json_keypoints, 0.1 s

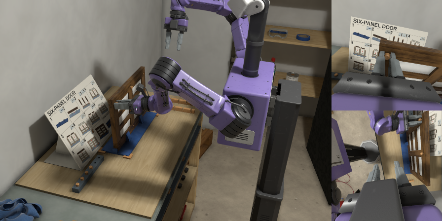R 398 -122 1347, 1 34 -94, 100 0 1, 40. L 590 56 1113, 98 0 -22, 0 -100 0, 14. Base. Camera -21 1411 1924, 24 -84 -49, -96 -29 3
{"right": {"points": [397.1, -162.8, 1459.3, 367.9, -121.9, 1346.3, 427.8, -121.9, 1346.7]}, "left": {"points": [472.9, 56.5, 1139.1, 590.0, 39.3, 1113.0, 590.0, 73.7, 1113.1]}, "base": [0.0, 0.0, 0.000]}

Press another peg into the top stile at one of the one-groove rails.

{"right": {"points": [400.4, -163.2, 1458.3, 371.0, -122.3, 1345.3, 430.9, -122.3, 1345.6]}, "left": {"points": [477.9, 56.3, 1137.9, 595.1, 46.3, 1111.9, 595.1, 66.3, 1111.9]}, "base": [0.2, 0.0, 0.000]}
